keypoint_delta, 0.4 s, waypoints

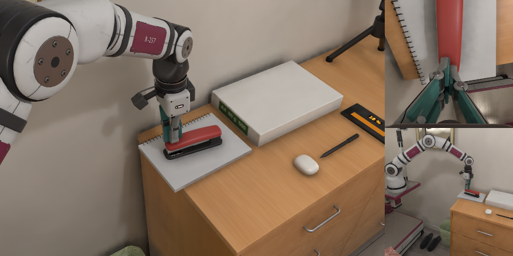R -30 640 662, 1 100 1, 40 1 -92, 0. Camera 712, 2 68 73, 100 -2 0

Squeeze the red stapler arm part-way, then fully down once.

R500463500484501536516501462
